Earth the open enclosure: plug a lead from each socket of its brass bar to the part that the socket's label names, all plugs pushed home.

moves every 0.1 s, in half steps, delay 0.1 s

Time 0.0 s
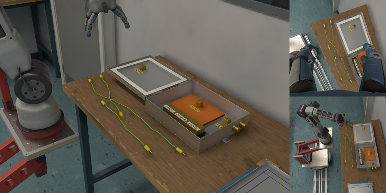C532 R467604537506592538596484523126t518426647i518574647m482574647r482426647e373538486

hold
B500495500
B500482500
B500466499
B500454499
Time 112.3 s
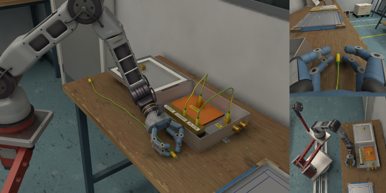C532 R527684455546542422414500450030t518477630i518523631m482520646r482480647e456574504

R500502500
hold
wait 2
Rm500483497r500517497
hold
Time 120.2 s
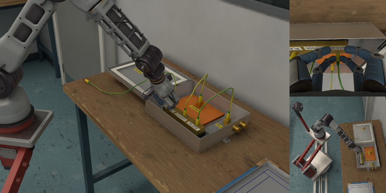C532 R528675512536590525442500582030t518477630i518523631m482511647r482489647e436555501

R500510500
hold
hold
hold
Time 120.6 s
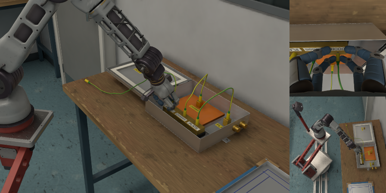C532 R528676512536590525442500582030t518478630i518523631m482511647r482489647e437555501

Rm500494497r500506497
Rm500515500r500485500
Rm500513498r500487498
Rm500513498r500487498
Rm500505500r500495500
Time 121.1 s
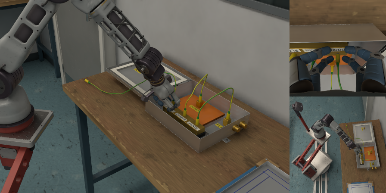C532 R528677512535590525442500582030t518477630i518523631m482523645r482477645e437555501

Rm500498501r500501501
Rm500496502r500504502
Rr500505501
Rm500497501
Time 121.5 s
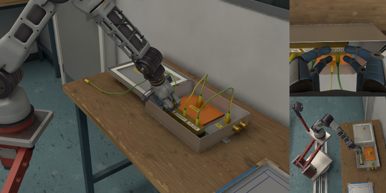C532 R528677512535590525442500582030t518477630i518523631m482522646r482478646e437555501

hold
Rm500499500
hold
hold
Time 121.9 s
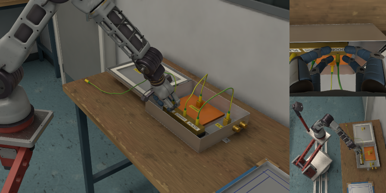C532 R528677512535590525442500582029t518478630i518523631m482520647r482480647e437555501

R502492500
R502482500
R502478500
R504480501
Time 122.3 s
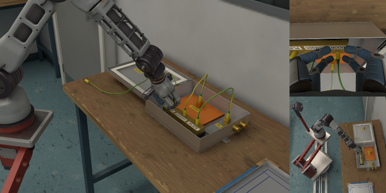C532 R528674512535590525442500582030t518478630i518523631m482519647r482480647e436555501

R502488500
hold
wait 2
Rm500483496r500517496
hold
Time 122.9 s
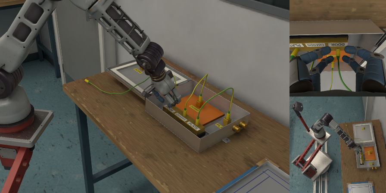C532 R528672512535590525442500582030t518478630i518523631m482519647r482480647e435554501

hold
Rm500491497r500509498
Rm500485495r500515495
Rm500480492r500520493
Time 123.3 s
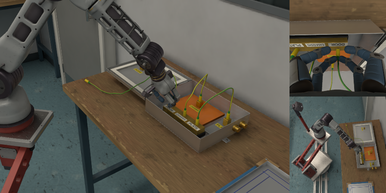C532 R528672512535590525442500582030t518477630i518523631m482509645r482491645e435554501

Rm500479490r500521490
Rm500476487r500523487
Rr500524487
hold
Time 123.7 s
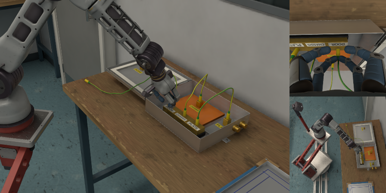C532 R528672512536590525442500582030t518477630i518523631m482509646r482492646e435554501

hold
R500508500
R502516500
R502520500
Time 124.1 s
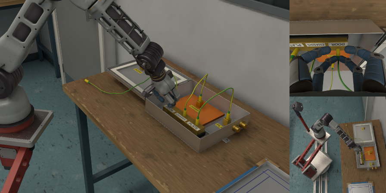C532 R528672512536590525442500582030t518478630i518523631m482509646r482492646e435554501

R500524502
R500530502m500488494r500509495
R502532502m500483491r500512492
R502534502m500477488r500515491
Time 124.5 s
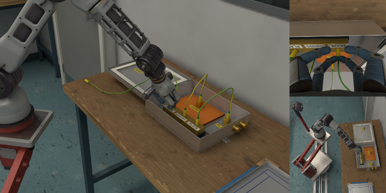C532 R529674512536590525442501582030t518477630i518523631m482510646r482493645e436555501

R502536502m500477488r500520489
Rm500479490
Rm500480493r500519493
R500526502
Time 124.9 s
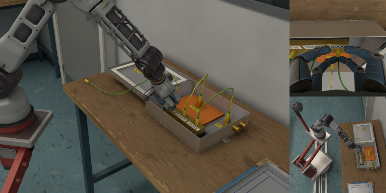C532 R529675512537589526442501582030t518477630i518523631m482510643r482492643e437555500

R500520500
hold
hold
R500522502
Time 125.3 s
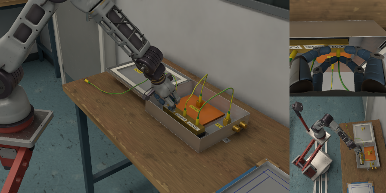C532 R529675512537589526442500582030t518477630i518523631m482510644r482493644e437555500

hold
Rm500507500r500490501
Rm500513499r500486500
Rm500511497r500487499
Rm500513498r500486499
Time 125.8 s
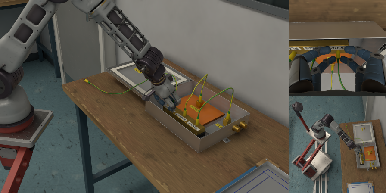C532 R529677512536590525442500582030t518477630i518523631m482517643r482484644e437555501

R500500500m500505502r500493502
Rm500500504r500499503
Rm500496504r500503503
Rr500505501
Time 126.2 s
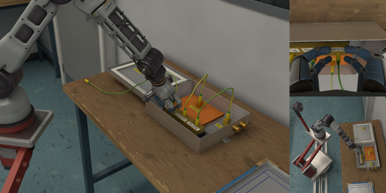C532 R529678512535590525442500582030t518477630i518523631m482524645r482476645e438556501

Rm500497501r500503501
hold
hold
hold
hold
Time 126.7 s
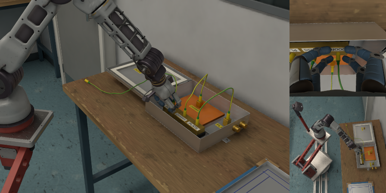C532 R529678512535590525442500582029t518478630i518523631m482520646r482480647e438556501

R492476492
R483452482
R475426472
R470416469498502502500
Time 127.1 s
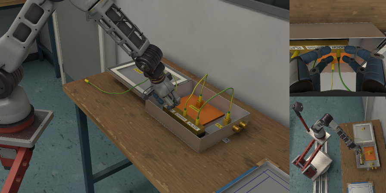C532 R527673510536590525442500582030t518478630i518523631m482520646r482480647e434553500

R464404468497504503500
R458406475496506507500
R450406483493512513500
R446414496490516516500
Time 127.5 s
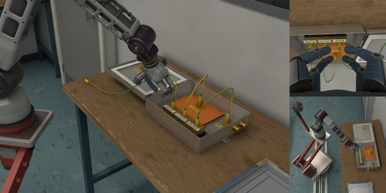C532 R518651504533592521446500584030t518478630i518523631m482520646r482480647e415543499

R441432516487520522500
R440454532486524526500
R442472543488526526500
R445482547488526526500
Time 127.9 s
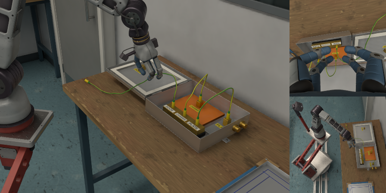C532 R505638508521597509459500591030t518477630i518523631m482520646r482480647e405539504

R448490552490526528500
R447494554492526529500
R449498554494526529500
R449498554496526530500
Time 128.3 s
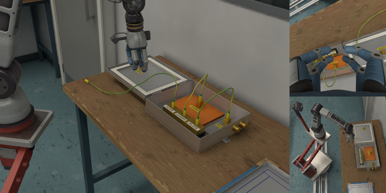C532 R495636517504600500475501597030t518477630i518523631m482520646r482480647e405538507

R449500554498526528500
R447500556498526528500
R447500556500526529500
R449500554502526529500
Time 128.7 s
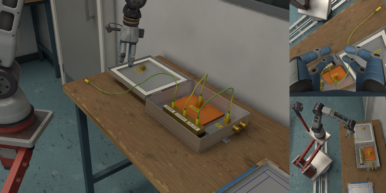C532 R483635529483599499495500600030t518477630i518523631m482520646r482480647e407539511

R449502554502526529500
R449506554504526529500
R450508552506526530500
R450510551506526528500
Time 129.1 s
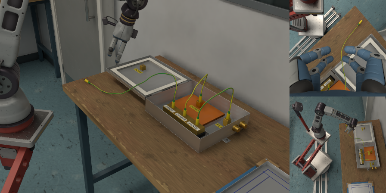C532 R471636541463593505514500599030t518477630i518523631m482520646r482480647e410541514

R452514549508524528500
R452516549510524529500
R455520547511526527500
R453524547511526525500
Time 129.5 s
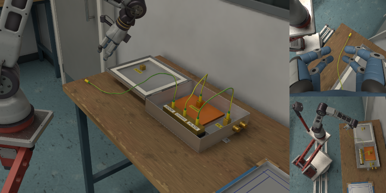C532 R460638552447583518533500595030t518477630i518523631m482520646r482480647e413542516

R455530546513526525500
R458534544515526526500
R459540540515526524500
R459546540515526524500
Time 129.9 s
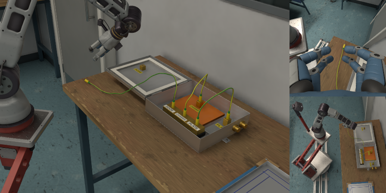C532 R449645564437567539552500585030t518477630i518523631m482520646r482480647e418545518

R461556539518526522500
R463566537518526522500
R468578532517522518500
R474586527515518514500
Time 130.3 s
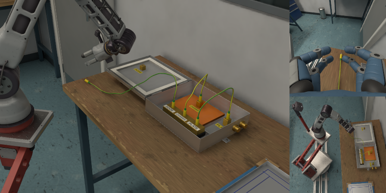C532 R441655572436553556566500575030t518477630i518523631m482520646r482480647e425549520

R479582520510514508500
R484570515505508505500
R487552514
R489538512502502500500
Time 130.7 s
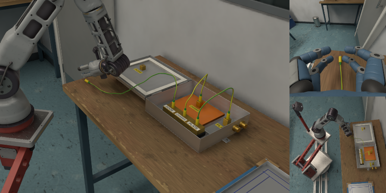C532 R437672577439543566573500568030t518477630i518523631m482520646r482480647e438559524

R492518507
R498506502
hold
hold
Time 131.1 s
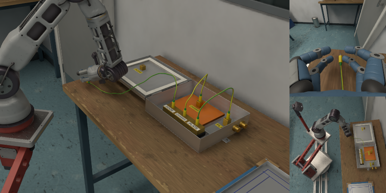C532 R435677578439542567574500567030t518477630i518523631m482520646r482480647e441562527

hold
R507506504
R511512506500502500500
R506518511500504500500
R495522511
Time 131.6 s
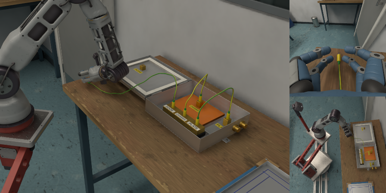C532 R436678579440542568574500567030t518477630i518523631m482520646r482480647e442563527

R492524510
R492520508
R494516507
R497514503
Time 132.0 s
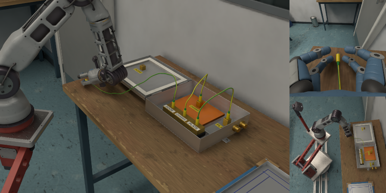C532 R435683582440542568575500566030t518477630i518523631m482520646r482480647e445566530

hold
hold
R500500500r500501500
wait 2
Rm500483497r500502500
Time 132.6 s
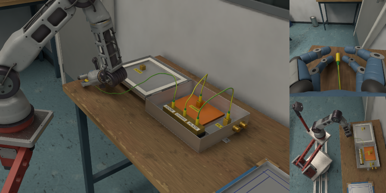C532 R435684582440542568575500566030t518477630i518523631m482520646r482480647e446568530

Rr500519496
Rr500520495
Rm500492498r500520494
Rm500485494r500522491
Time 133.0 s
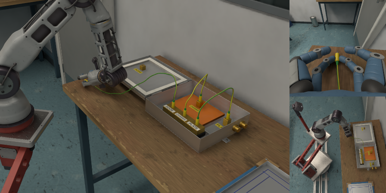C532 R435684582440542568575500566030t518477630i518523631m482511646r482487647e446568530

Rm500481492
hold
hold
hold
R505476497495496497500
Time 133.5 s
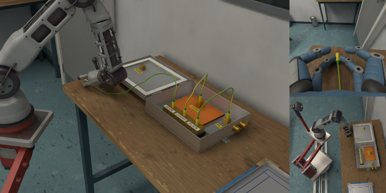C532 R435684582440542568575500566030t518478630i518523631m482511646r482488647e446567530

R510452494490490492500
R515442495485484484500
R518448500482480480500
R518454500482478478500
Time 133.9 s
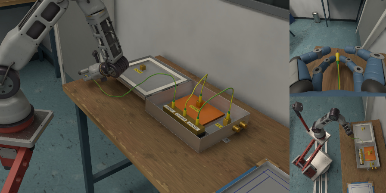C532 R437677581439550561570500571030t518477630i518523631m482511647r482488647e437559529

R518462502483478476500
R520470504483478476500
R520474504483478474500
R521478505483478474500
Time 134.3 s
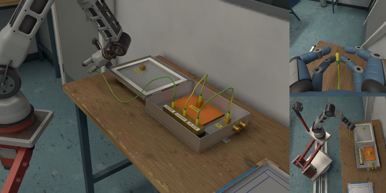C532 R441669580441568543558499582030t518477630i518523631m482511647r482488647e426551529

R521478505486476472500
R523482505488476473500
R525484506488478473500
R529486508488478473500
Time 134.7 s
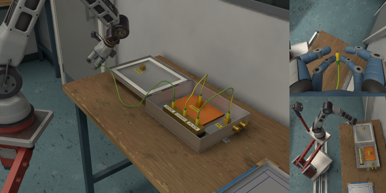C532 R446665581450583525542498591030t518477630i518523631m482511647r482488647e418548531

R533484509490476471500
R537484508492474472500
R539486509494474472500
R543488511496476471500
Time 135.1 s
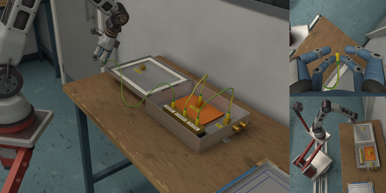C532 R455661582467594509522498597030t518477630i518523631m482511647r482488647e413546533

R545486512496476471500
R547486510496476471500
R551484511498476471500
R553484511501476469500
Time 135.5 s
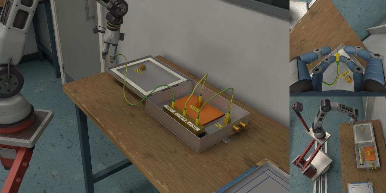C532 R464659584484599503506498600030t518477630i518523631m482511647r482488647e411545534

R554484514502476470500
R554482514502476470500
R557484512504476470500
R557488512506476471500
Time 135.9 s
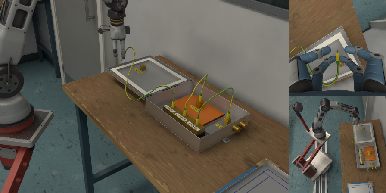C532 R476655587506600503487497599030t518477630i518523631m482511647r482488647e409545534

R555494510506476471500
R553502510508476471500
R549510511508478473500
R541524509509482477500
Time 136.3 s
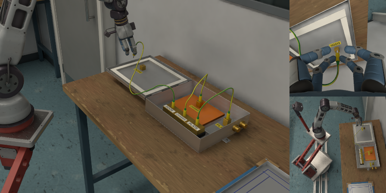C532 R489654589525596511469497595030t518477630i518523631m482511647r482488647e409544533

R531536507508486481500
R520538502505490487500
R508534500504494493500
R502520498
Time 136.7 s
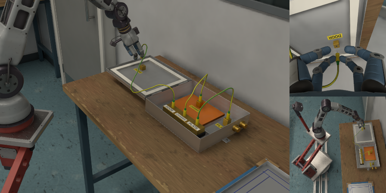C532 R496660591536591519458498591030t518477630i518523631m482511647r482488647e413546534

R500508500
hold
hold
hold
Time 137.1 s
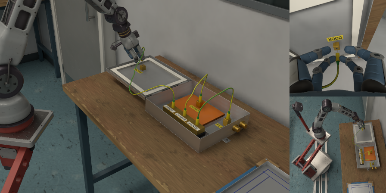C532 R496663591537590521457497590030t518477630i518523631m482511647r482488647e414547535

R500504498
R500508498498500500500
hold
R500502500
hold
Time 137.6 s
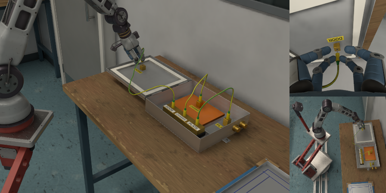C532 R496664591538591520457498590030t518477630i518523631m482511647r482488647e414547535

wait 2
R500502500
R500506498500500502500
R502506498
R504504501
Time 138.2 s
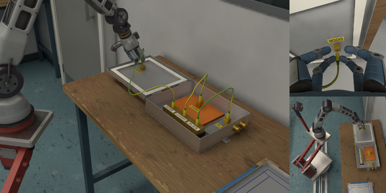C532 R497665590537591520457498590030t518477630i518523631m482511647r482488647e415547535

R503504503
R503504503
hold
hold
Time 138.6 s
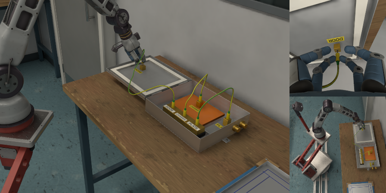C532 R497666591537591520457498590030t518477630i518523631m482511647r482488647e416548536

R500502500
R500506500
R500510500
R500510500
R500512500
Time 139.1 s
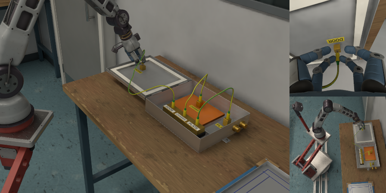C532 R497667591537591520457498590030t518477630i518523631m482511647r482488647e416548536

R498512498
R498512498
hold
hold
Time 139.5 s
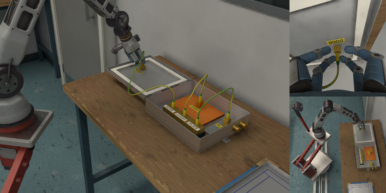C532 R497668591537591520457498590030t518478630i518523631m482511646r482488647e417549537

Rm500502499r500499499
Rm500514499r500486500
Rm500512498r500486499
Rm500515499r500485499
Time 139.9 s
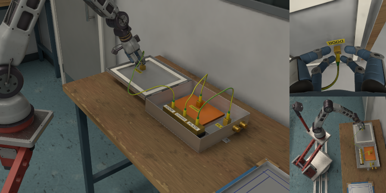C532 R497669591537591520457498590030t518477630i518523631m482517646r482483647e417549537

Rm500503501r500498500
Rm500498502r500504501
hold
Rm500496500r500505500
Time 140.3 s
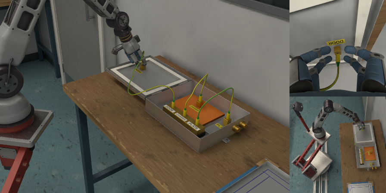C532 R497669591537591520457498590030t518477630i518523631m482523646r482477647e417549537

hold
hold
R502490500m500499500
R502482500
